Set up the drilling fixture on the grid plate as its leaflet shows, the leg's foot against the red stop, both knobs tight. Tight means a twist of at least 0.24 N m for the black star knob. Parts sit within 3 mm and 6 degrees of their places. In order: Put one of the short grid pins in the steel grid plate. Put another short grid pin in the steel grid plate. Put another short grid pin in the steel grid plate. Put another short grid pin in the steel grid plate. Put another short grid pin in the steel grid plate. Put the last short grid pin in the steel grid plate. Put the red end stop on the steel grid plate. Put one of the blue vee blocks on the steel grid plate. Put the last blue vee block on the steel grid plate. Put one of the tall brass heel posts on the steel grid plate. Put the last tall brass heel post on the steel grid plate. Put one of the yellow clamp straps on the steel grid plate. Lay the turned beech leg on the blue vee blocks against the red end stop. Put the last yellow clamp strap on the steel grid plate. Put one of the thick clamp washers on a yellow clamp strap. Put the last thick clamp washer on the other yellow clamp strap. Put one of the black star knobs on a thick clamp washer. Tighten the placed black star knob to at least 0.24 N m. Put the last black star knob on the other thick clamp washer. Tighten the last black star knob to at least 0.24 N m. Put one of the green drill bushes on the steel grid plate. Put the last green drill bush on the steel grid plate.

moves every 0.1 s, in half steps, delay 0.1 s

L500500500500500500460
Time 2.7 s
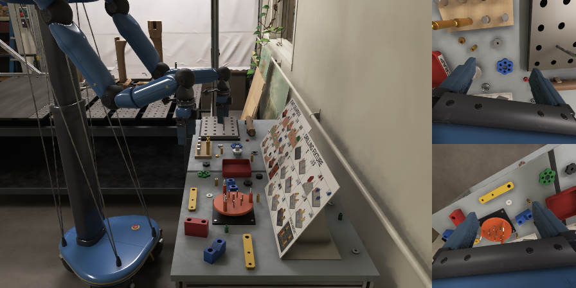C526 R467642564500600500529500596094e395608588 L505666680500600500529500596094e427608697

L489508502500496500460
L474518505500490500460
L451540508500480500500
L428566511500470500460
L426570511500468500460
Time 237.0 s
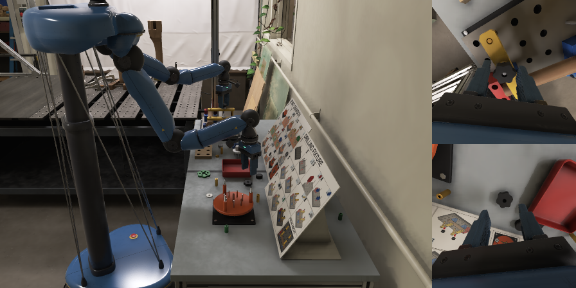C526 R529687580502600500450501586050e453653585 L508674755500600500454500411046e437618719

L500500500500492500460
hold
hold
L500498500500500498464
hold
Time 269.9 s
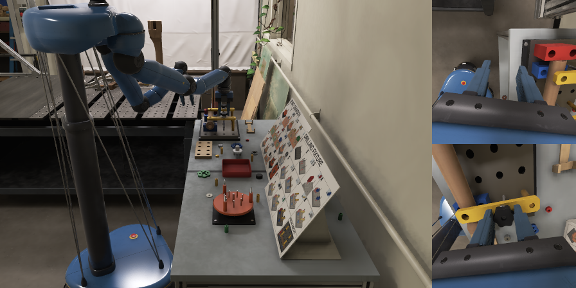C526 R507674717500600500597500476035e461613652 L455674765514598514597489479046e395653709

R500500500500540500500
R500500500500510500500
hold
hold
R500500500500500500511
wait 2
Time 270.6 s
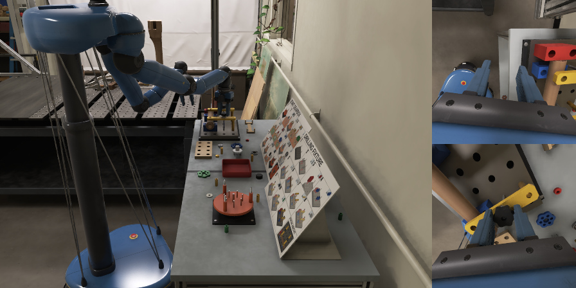C526 R507674717500600500591500459035e461613652 L455674765514598514597489479046e395653709

hold
hold
hold
R498498500500474500500
R498498500500428500500
R500500500500398500500
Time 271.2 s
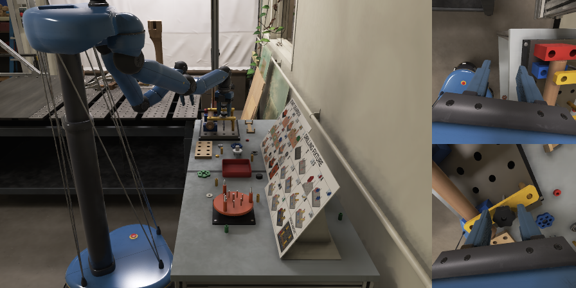C526 R507674717500600500597500475046e461613652 L455674765514598514597489479046e395653709

R500500498500388500500
R500500498500386500500
R500500500500388500500
R500498500500388500500
R498498500500386500500
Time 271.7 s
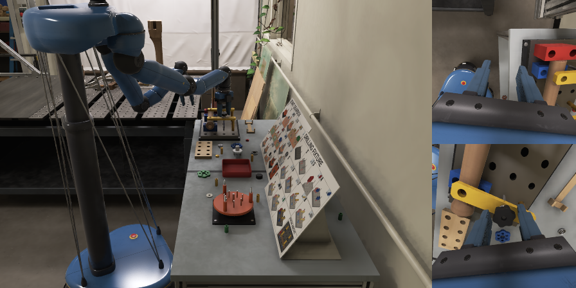C526 R507674717500600500576500565046e460614652 L455674765514598514597489479046e395653709

R498500500500386502500
R500500500500388502500
R500498500500388500500
R500500500500388500500
R500500500500388500500
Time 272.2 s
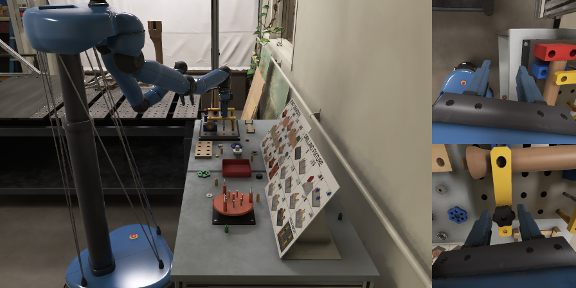C526 R507674717500600500466500594046e461613652 L455674765514598514597489479046e395653709

R500498498500388500500
R498500498500388500500
R498500500500386500500
R500498500500386500500
R500498500500388500500
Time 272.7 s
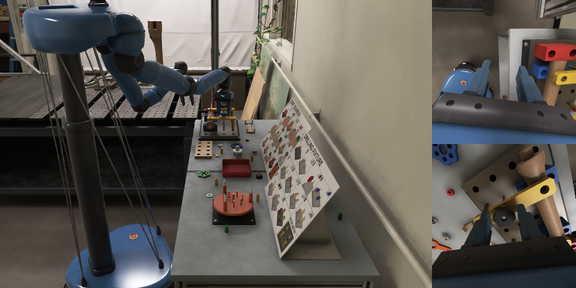C526 R507674717500600500401500514046e461613652 L455674765514598514597489479046e395653709

R500500500500388500500
R500500500500388500500
R500498500500388500500
R500500500500388500500
R498500500500388500500
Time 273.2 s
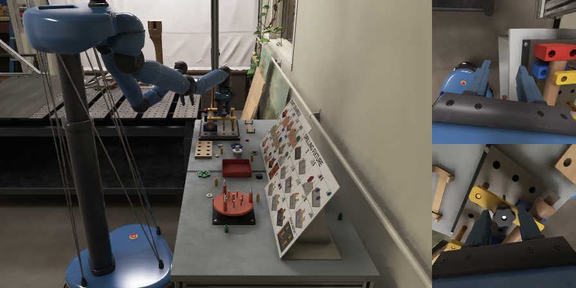C526 R507674717500600500442500419046e461613652 L455674765514598514597489479046e395653709

R498498500500386500500
R500500500500412500460
R500500500500460500460
R500498500500492500460
hold
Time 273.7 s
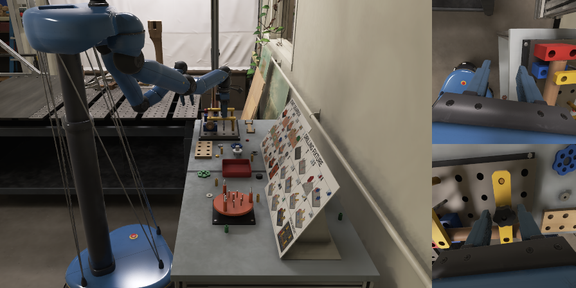C526 R507674717500600500510500401046e461613653 L455674765514598514597489479046e395653709

R500500500502500500464
hold
R500500500500526500500
R500500500500574500500
R500500500500604500500
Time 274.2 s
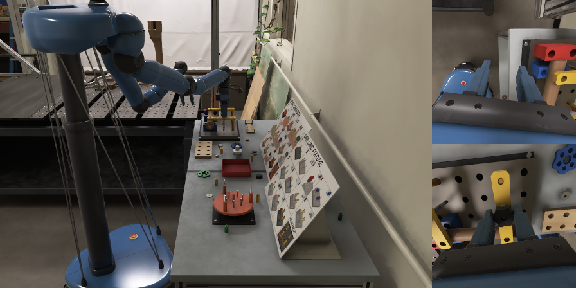C526 R507674717500600500494500400035e461613652 L455674765514598514597489479046e395653709

R500500500500610500500
R500500500500612500500
R500500500500614500500
R500500500500614500500
R500500500500612500500
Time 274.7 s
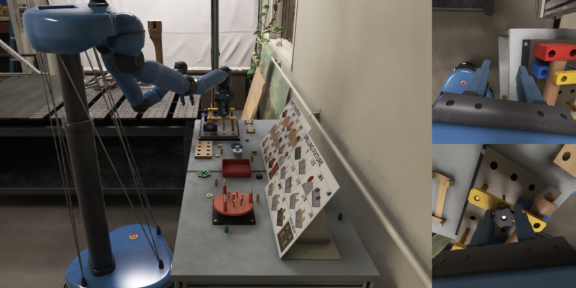C526 R507674717500600500409500458035e461613652 L455674765514598514597489479046e395653709

R500500500500612500500
R500500500500612500500
R500500500500612500500
R500500500498614500500
R498500500498614500500
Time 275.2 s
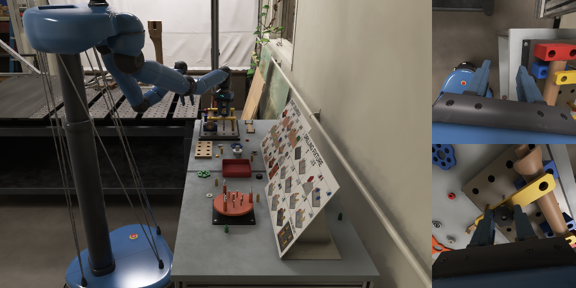C526 R507674717500600500421500561035e461613652 L455674765514598514597489479046e395653709

R498500500500612500500
R498500500500612500500
R498500500500612500500
R500500500500612500500
R500500500500614500500
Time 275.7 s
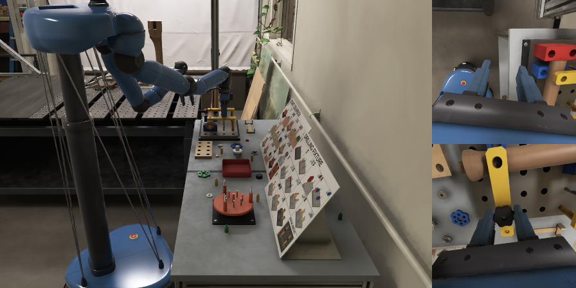C526 R507674717500600500517500599035e461613652 L455674765514598514597489479046e395653709

R500500500500614500500
R498500500500612500500
R498500500500612500500
R500500500500614500500
R500500500500612500500
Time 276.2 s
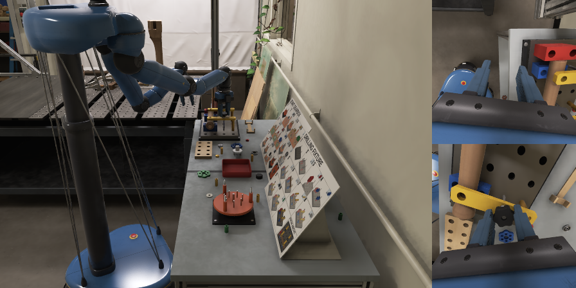C526 R507674717500600500595500530035e460614652 L455674765514598514597489479046e395653709

R500500500500612500500
R500500500500588500500
R500500500500540500500
R500500500500510500500
hold
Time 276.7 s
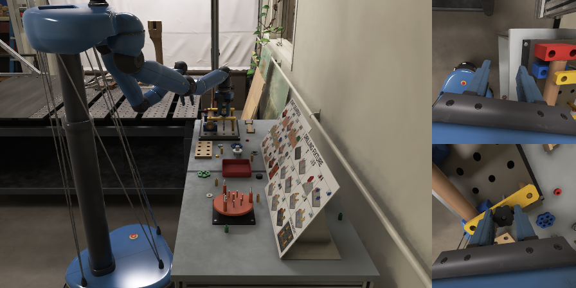C526 R507674717500600500591500459035e460614652 L455674765514598514597489479046e395653709

hold
R500500500500500500511
hold
hold
hold
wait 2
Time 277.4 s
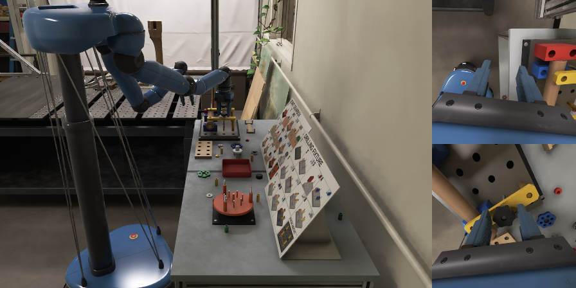C526 R507674717500600500591500459046e460614652 L455674765514598514597489479046e395653709

R500498500500474500500
R498498500500426500500
R498498500500396500500
R500500500500388500500
R500500500500388500500
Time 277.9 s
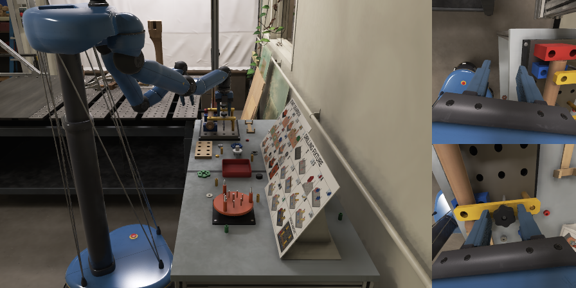C526 R507674717500600500599500517046e460614652 L455674765514598514597489479046e395653709

R500500500500388500500
R500500500500388500500
R500498500500388500500
R498498498500388500500
R498500498500388500500
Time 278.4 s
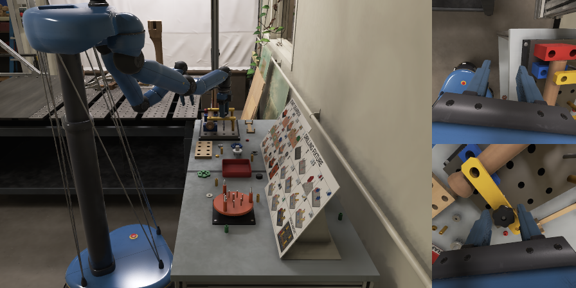C526 R507674717500600500521500598046e460614652 L455674765514598514597489479046e395653709

R500500500500386500500
R500498500500386500500
R500498500500388500500
R500500500498388500500
R500500500500388500500
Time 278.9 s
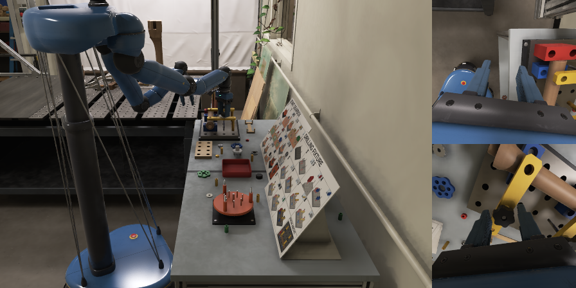C526 R507674717500600500423500563046e461613652 L455674765514598514597489479046e395653709

R498500500500388500500
R500500498500386500500
R500498500500386500500
R500498500500388500500
R498500500500388500500
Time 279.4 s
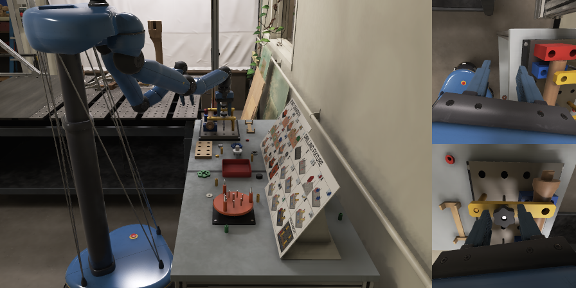C526 R507674717500600500408500460046e461613652 L455674765514598514597489479046e395653709

R498500500500388500500
R500500500500388500500
R500498500500388500500
R500498500500388500500
R500500500500412500460
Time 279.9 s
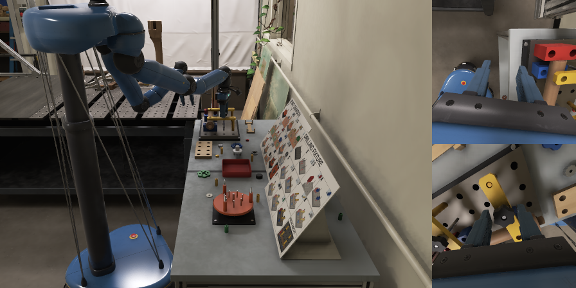C526 R507674717500600500492500400046e461613652 L455674765514598514597489479046e395653709

R500500500500460500460
R500500498500490500460
hold
R500498500502502500464
hold
